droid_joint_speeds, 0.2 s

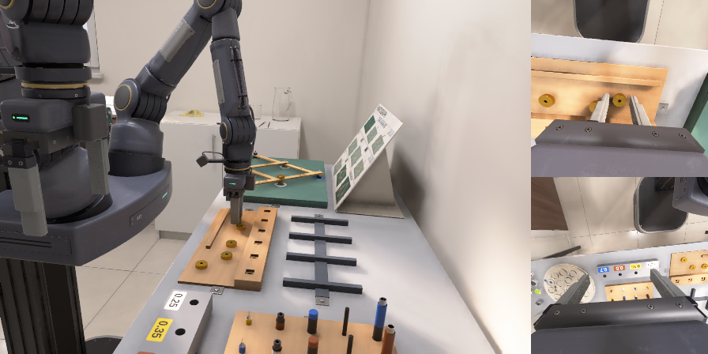R joints 16 -10 -15 113 -21 67 -25, 269 -421 255, 0 0 -100, 0 100 0, 110. L joints -25 47 -9 122 -35 22 54, 357 90 24, 0 0 -100, -2 100 0, 37. Torso joints 531. Base. Camera 543 -799 430, -12 94 -31, 99 14 4

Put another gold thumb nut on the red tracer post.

[0.00, 0.00, 0.00, 0.00, 0.00, 0.00, 0.00, 0.00, 0.00, 0.02, -0.01, 0.00, -0.01, -0.02, 0.01, 0.67, 0.000, 0.000, 0.000, 0.00]
